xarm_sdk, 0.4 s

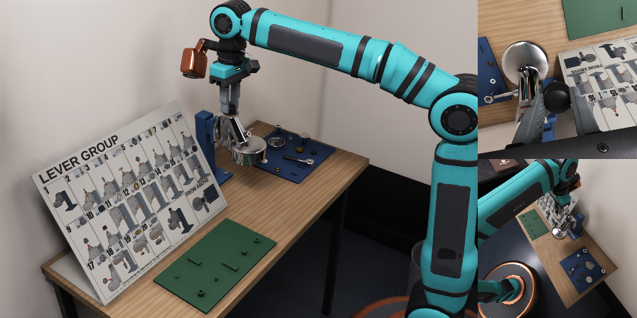R 580 315 321, -1 6 -100, -34 94 6, 30. Base. Camera -399 919 906, 70 -45 -55, -55 -84 -1
arm.set_servo_cartesian([580.4, 314.9, 320.6, 176.7, 0.3, -159.8])
arm.set_gripper_position(234)
base.move(0.0, 0.0, 0.0)

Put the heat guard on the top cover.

arm.set_servo_cartesian([635.5, 277.3, 334.6, 179.8, -0.5, -159.6])
arm.set_gripper_position(3)
